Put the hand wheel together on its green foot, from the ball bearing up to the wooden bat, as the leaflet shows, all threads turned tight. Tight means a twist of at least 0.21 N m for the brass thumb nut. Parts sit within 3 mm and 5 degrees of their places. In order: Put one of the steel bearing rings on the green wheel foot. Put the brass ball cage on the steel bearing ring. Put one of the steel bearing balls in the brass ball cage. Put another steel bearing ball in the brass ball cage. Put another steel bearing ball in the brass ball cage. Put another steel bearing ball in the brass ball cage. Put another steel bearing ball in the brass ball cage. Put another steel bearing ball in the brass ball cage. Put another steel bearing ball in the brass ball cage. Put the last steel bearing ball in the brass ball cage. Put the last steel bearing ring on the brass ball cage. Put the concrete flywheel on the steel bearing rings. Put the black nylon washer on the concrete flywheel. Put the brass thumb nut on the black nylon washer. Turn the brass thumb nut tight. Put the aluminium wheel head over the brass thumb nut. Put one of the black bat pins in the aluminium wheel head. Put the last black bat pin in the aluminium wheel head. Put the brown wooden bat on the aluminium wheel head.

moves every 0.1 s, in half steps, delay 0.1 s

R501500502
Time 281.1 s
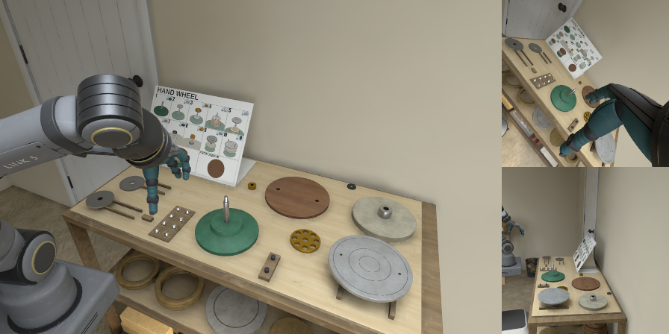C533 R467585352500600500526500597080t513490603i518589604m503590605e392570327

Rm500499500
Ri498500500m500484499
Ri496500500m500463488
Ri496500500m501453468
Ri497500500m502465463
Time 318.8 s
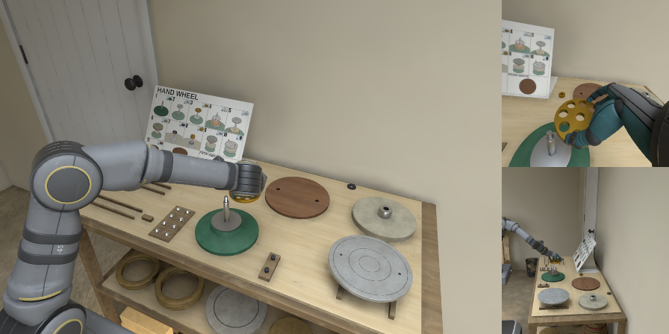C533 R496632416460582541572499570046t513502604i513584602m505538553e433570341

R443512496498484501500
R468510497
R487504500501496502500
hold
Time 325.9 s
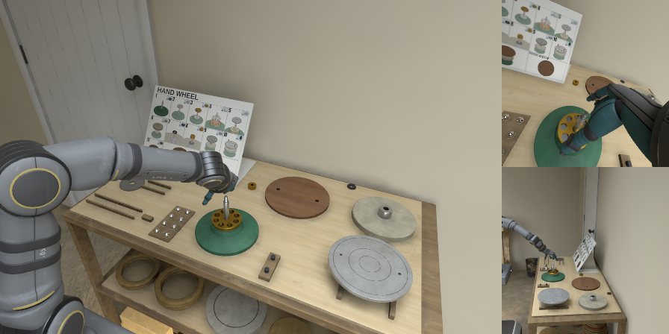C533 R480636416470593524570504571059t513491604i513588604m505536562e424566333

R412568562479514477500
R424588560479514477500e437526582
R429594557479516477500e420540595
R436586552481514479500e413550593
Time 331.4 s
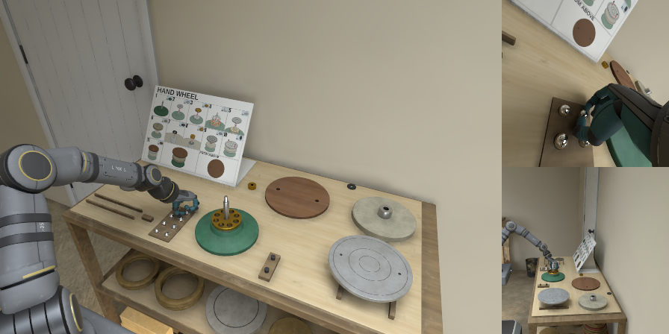C533 R453674436500600500583500556004t515526590i515550592m505536561e399585362

R502498499t501505498i501493497m500500497
R502486499m500500497
R504474499500502500500
R519462494498510499500m500500497
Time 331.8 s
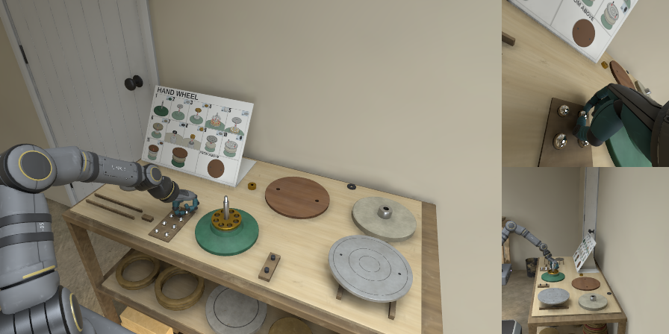C533 R453673436500600500583501556004t515526590i515549592m505536558e400584362

R537458491495518497500
R560458484493528496500
R574460482491536497500m500500498
R584460479489540497500
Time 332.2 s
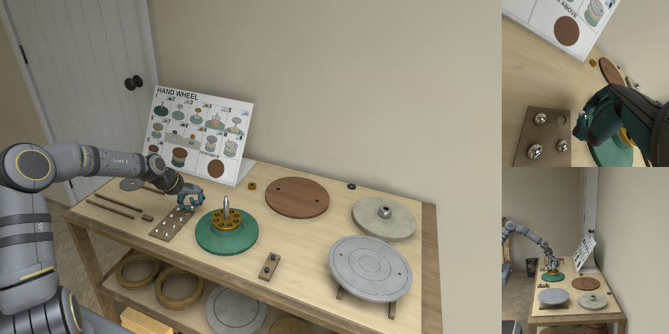C533 R460666434501600497589501546004t515526590i515549592m505536555e400583361

R585460479489542497500
R585460477489540497500m500501499
R582462473488540495500
R581466471490540495500
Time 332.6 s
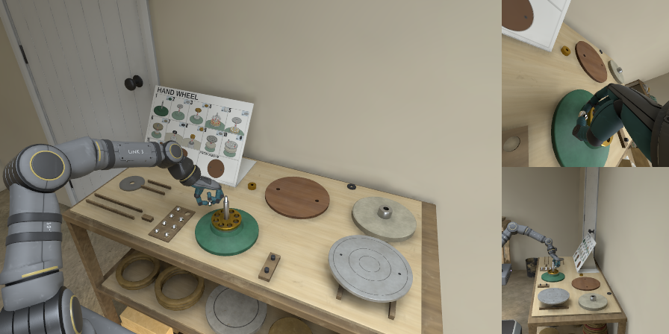C533 R474659430501599490597502522004t515526590i515549592m505537553e404586365

R577472473491538497500
R562496477493530498500
R545520484493522498500
R524536491
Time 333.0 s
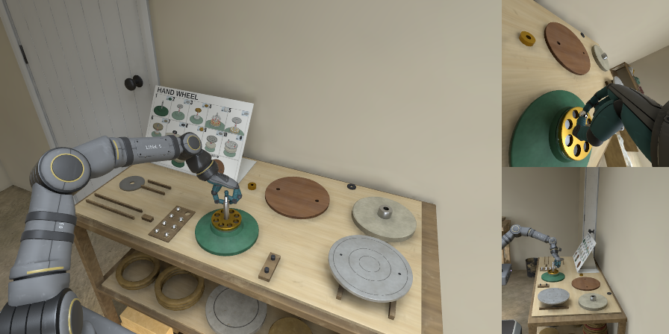C533 R487656425500599484600500501005t515526590i515549592m505537553e411591370

R511534497
R504522499
hold
R500502500
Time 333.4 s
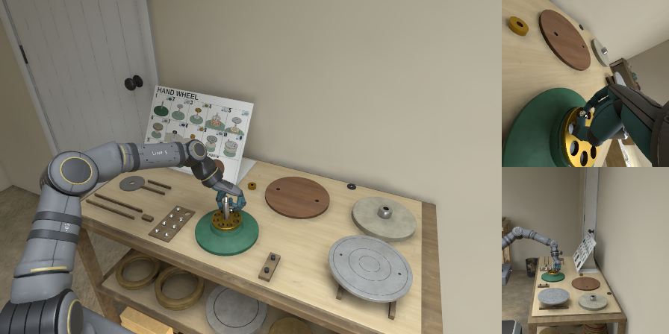C533 R489661425500598483600500497005t515526590i515549592m505537553e413595373

hold
hold
Rt500503499i500497499
Rt500501500i500499500
Rt500499500i500501500
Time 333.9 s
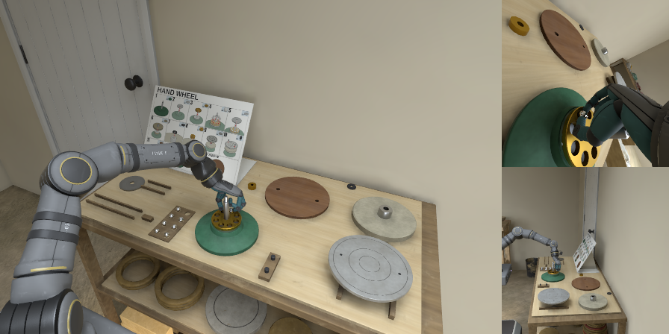C533 R489661425500598483600500498005t515526590i515549592m505537553e413595373

Rt500498500i500502500
Rt500497500i500502499
Rt500497500i500503499
Rt499494501i499508500m500499504
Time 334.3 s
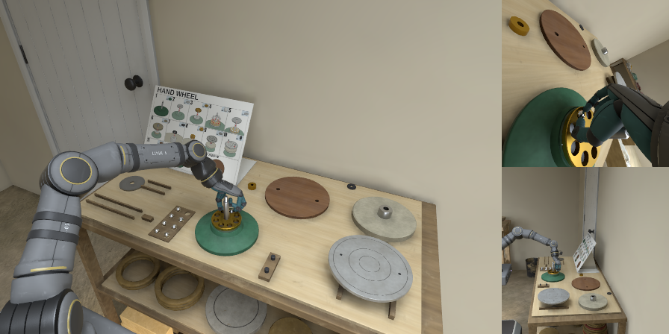C533 R489661425500598483600500498009t515523591i515552592m505537553e413595373

Rt499497500i499507500m500499506
Rm500499506
Rm500500505
R500492500
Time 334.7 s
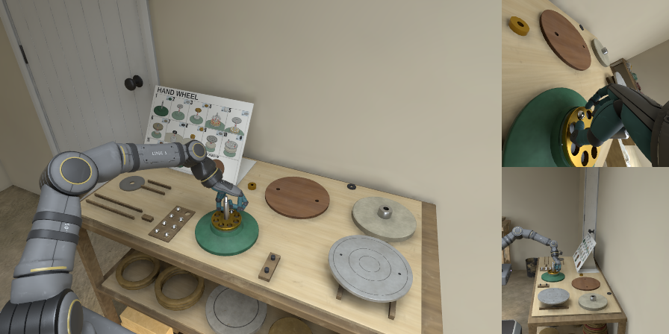C533 R489661425500598483600500498015t514519591i514559591m505536559e413595373

R500476500m500501502
R487464506502498499500
R463462515504496501500m500500501
R433478520509492502500
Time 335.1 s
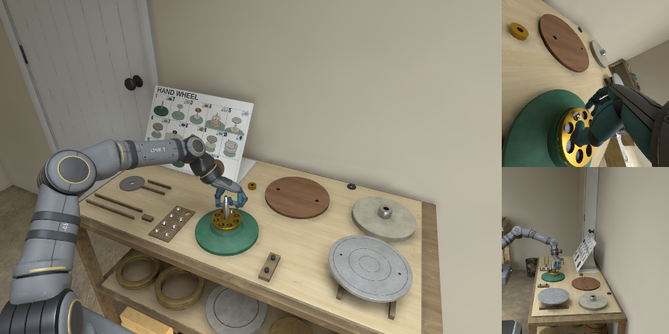C533 R487657425500599483600499498016t514519591i514559591m505537562e412593372

R407502517513490500500
R392524509513488502500
R385536501513486502500
R384542497513486502500
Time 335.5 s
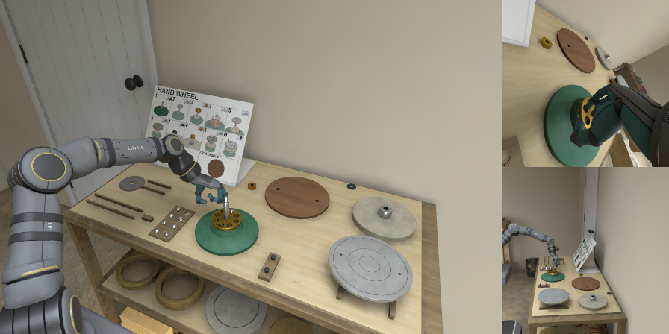C533 R471658428500600491600500504016t514519591i514559591m505536562e404589368

R388542496515486502500
R405548497513490500500
R432554497509492502500
R460556498
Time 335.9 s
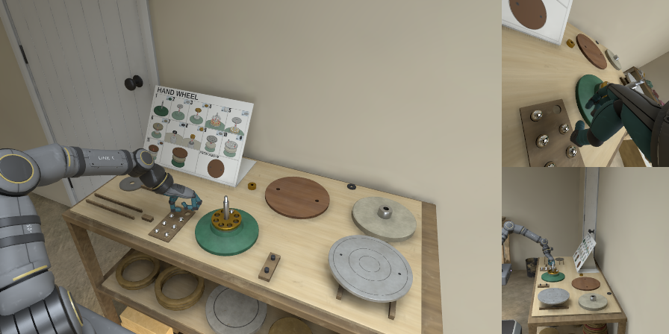C533 R452666428501600499599499512016t514519591i514559591m505536562e392586361

R483548499
R496534499
hold
hold
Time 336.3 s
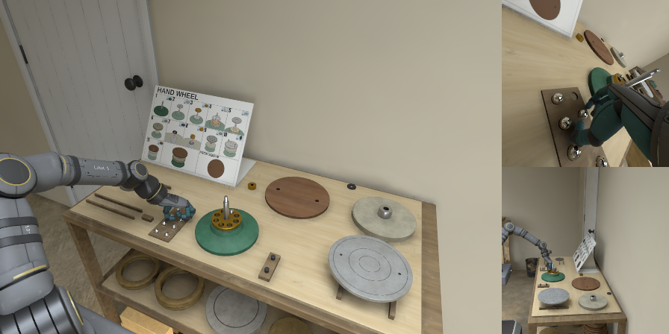C533 R449674428500600500599500513016t514519591i514559591m505536562e389589361

R502500499
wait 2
Rt501505500i501495500
hold
Ri500495500
Rt500502500i500495500
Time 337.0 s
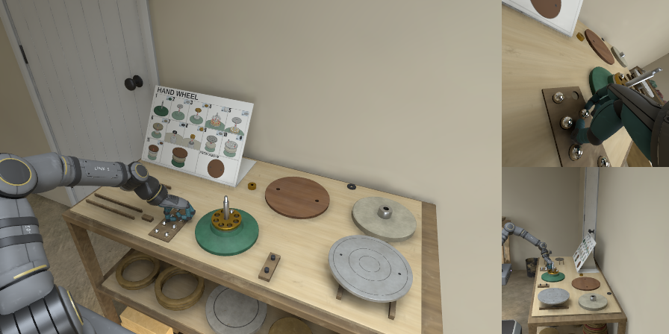C533 R449674428500600500599500513011t514523591i515555591m505536562e389590362

Rt500502500i500495500
Rt500502500i501495500
Rt500503500i500501500
Rt500501500
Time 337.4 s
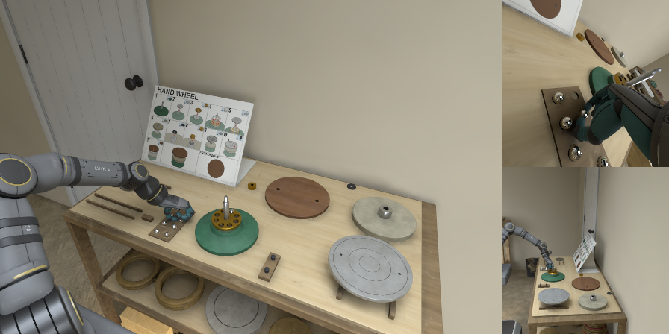C533 R449674428500600500599500513006t515525591i515551592m505536562e389590362

Rt500500499i500497499
Rt500502498i501493497m500500498
Rt500504498i501492497m500500497
hold
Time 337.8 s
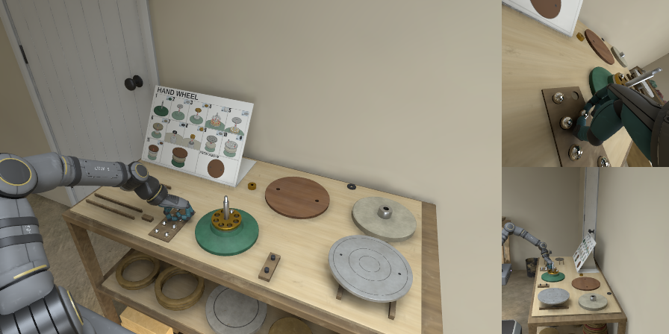C533 R449674428500600500599500513005t515526590i515551592m505536562e389590362

R500492500t501505498m500500497
R500480500i501494497
R510468499500494500500m500500497
R529460498498486499500
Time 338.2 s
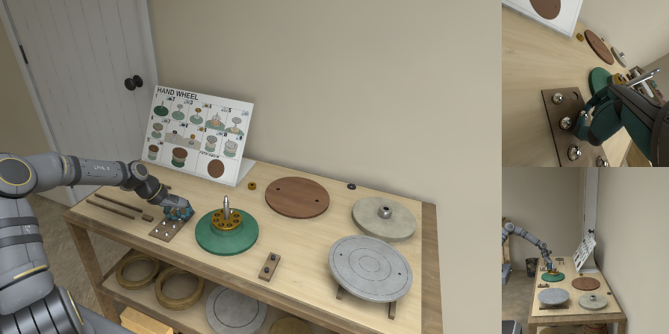C533 R449673428500600500599500513004t515526590i515550591m505536558e389589361

R548456498495476497500
R564456498493468496500m500500498
R574458497490462495500
R577460493490460495500
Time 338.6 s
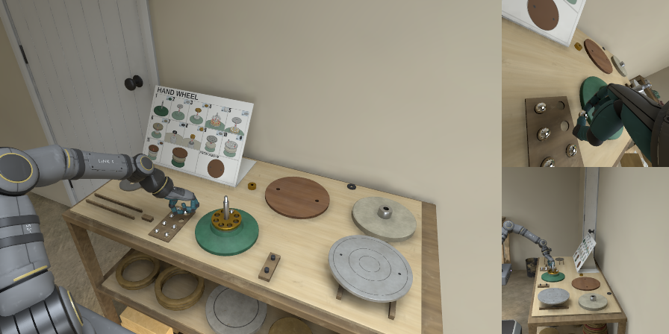C533 R455666428501600498597499525004t515526590i515550591m505536556e394584359

R577462493490458495500m500501498
R579462493490458495500
R580464495490458495500
R578466495490460495500
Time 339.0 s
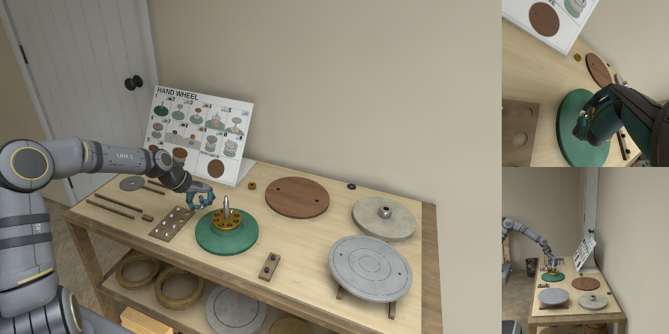C533 R469659427506599492587499549005t515526590i515550591m505537553e405578357

R567482494492466494500
R551508495493474496500
R532530497496484499500
R518538499498492501500
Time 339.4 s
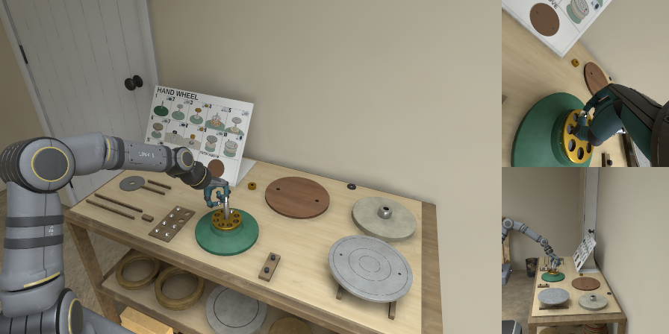C533 R481655426511599488575499566005t515526590i515550591m505537553e415576355

R508530500
R502516499
R500506500
hold
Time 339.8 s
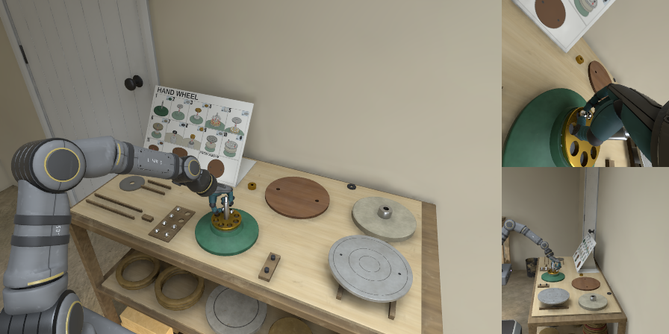C533 R483661425512599488572500569005t515526590i515550591m505537553e417577357

hold
hold
Rt500503499i501497499
Rt501500500i500499500
Rt500499500i500501500
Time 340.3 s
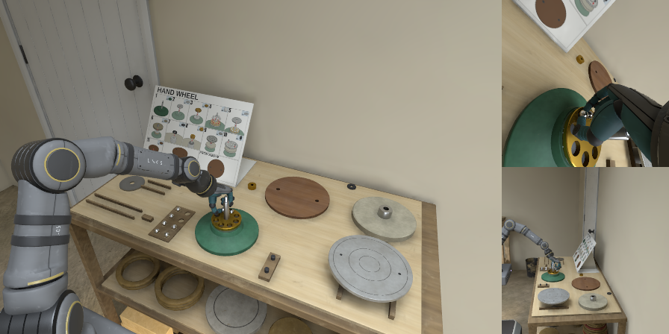C533 R483661425512599488572500569005t515526590i515550591m505537553e417577357

Rt500498500i500502500
Rt500498500i500503499
Rt499497500i499503499
Rt499495500i499507500m500499503
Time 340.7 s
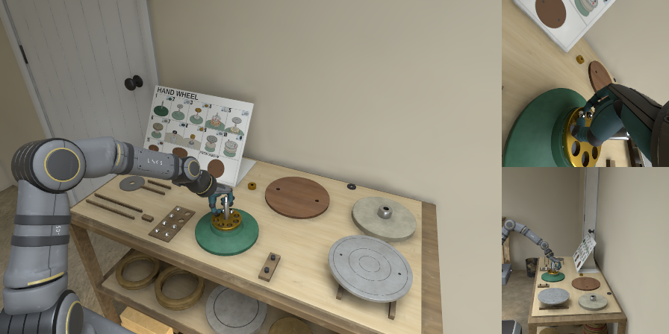C533 R483661425512599488572500569008t515524590i515552591m505537553e417577357

Rm500500505
Rm500500505
Rm500500505
R500490500m500500504
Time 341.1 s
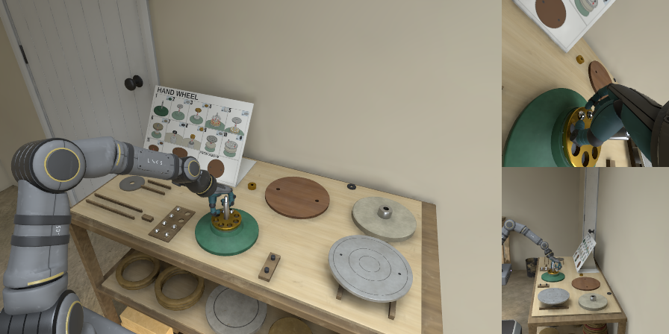C533 R483661425512599488572500569016t514519590i514559591m505537557e417577357

R500472500m500500503
R480462496502502501500m500500502
R445468489506506505500
R407492484509512508500
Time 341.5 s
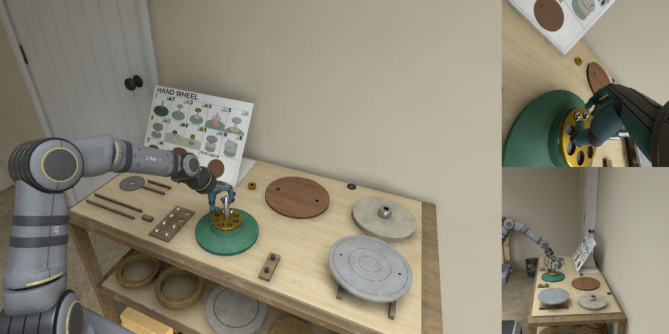C533 R482657425512599488573500569016t514519590i514559592m505537562e417576356

R384518481511516509500
R377538479512516511500e422498471
R375548479514516511500e419506474
R390554481511516509500
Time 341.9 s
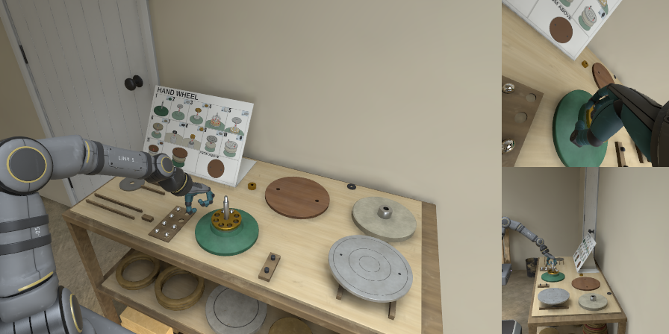C533 R464659423506600494578499563016t514519590i514559592m505537562e406573349

R412560485509512508500
R443562490504508505500
R472556496
R491540498501502502500
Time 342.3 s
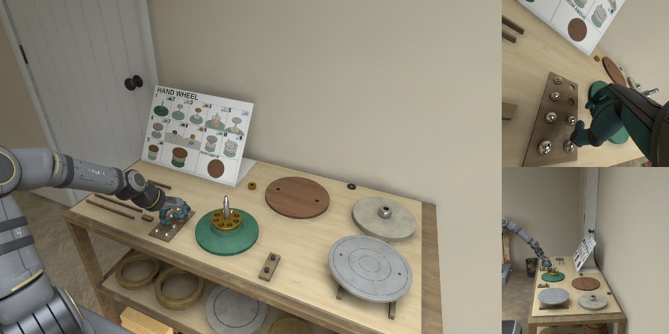C533 R447669420501600500583499556016t514519590i514559592m505537562e394576348

hold
R502506499
hold
hold
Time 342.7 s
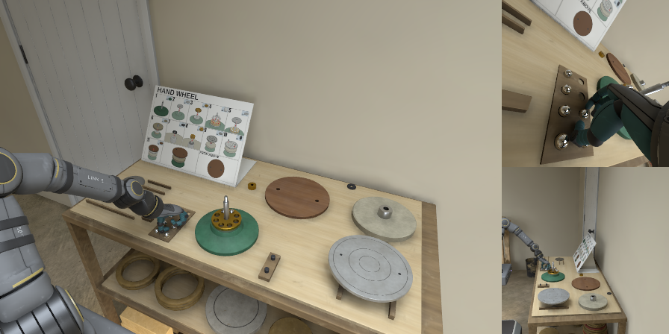C533 R445674420500600500583500556016t514519590i514559591m505537562e393578351

Rt500505500i500495500
hold
Ri500495500
Ri500495500
Rt500502500i500495500
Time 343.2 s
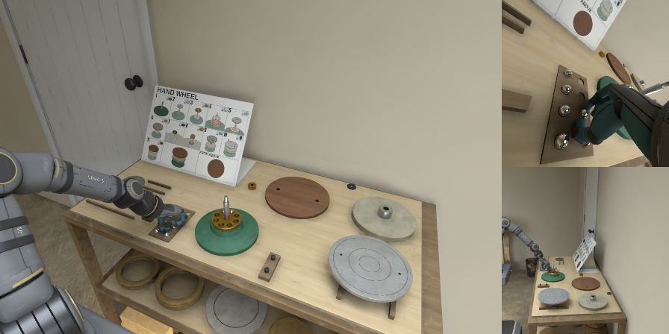C533 R445674420500600500583500556009t514524590i515554591m505537562e393578351

Rt500502500i500495500
Rt500503500i500501500
Rt500499500i500499500
Rt501501499i501497498m500500499
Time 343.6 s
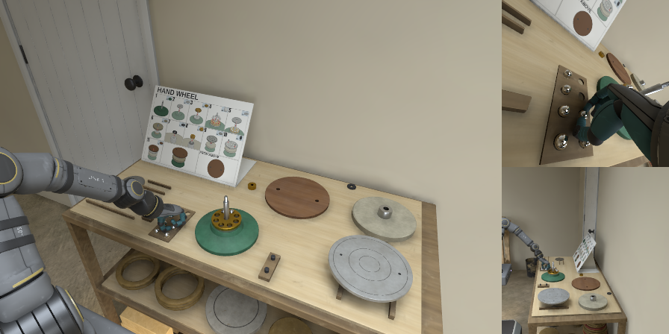C533 R445674420500600500583500556006t514526591i515552592m505537562e393578351

Rt501503498i501494497m500500497
Rt501505498i501493497
Ri501495498m500500497
R500492500t500505498i501494498m500500497
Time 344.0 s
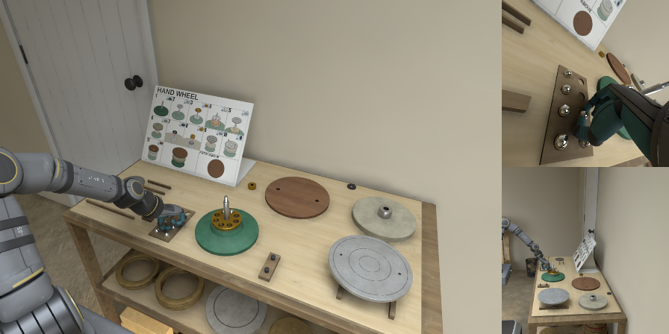C533 R445674420500600500583500556005t515526590i515550591m505537559e393578351

R500480500
R508468500499494498500t500505498m500500497
R521462502499482496500i501494497
R534464502497472497500
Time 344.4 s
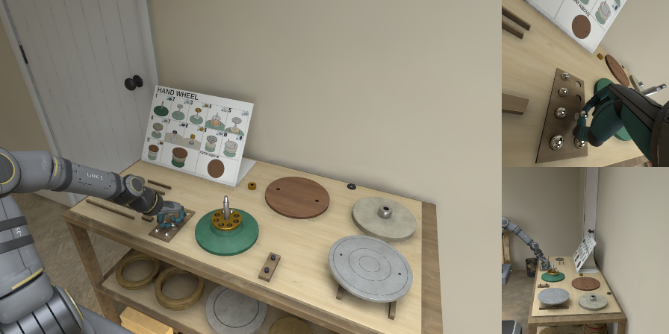C533 R446670420501600500582499557004t515526590i515549592m506537556e394577349

R545470503496464495500m500500498
R551474503496460495500
R553474503496456493500
R553472503496456493500m500501499
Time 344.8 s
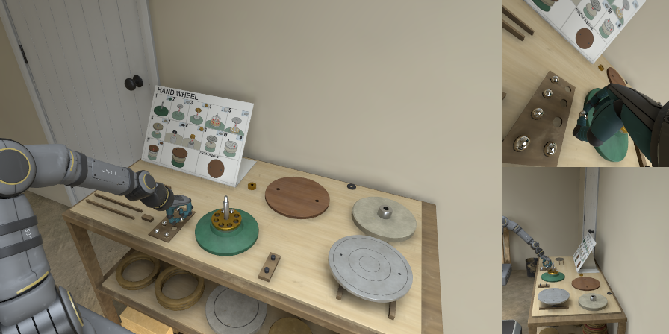C533 R453665420504600498568499574004t514526590i515549592m506537554e403572346

R553472503496456493500
R554472505498456494500
R554472505498456494500
R555470502498456492500
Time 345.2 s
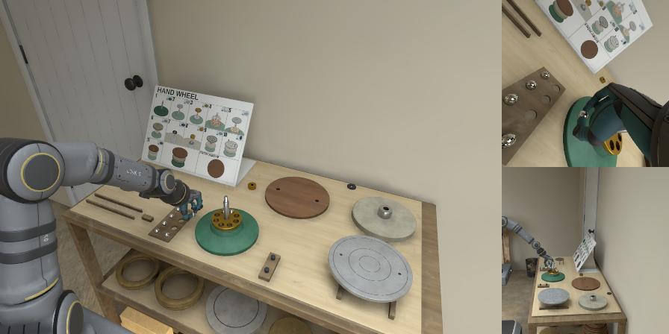C533 R463661421509600497545498589005t514526590i515549592m506538553e418569342

R553470503496456493500
R553474503496456493500
R551478503496458495500
R547490503498462494500
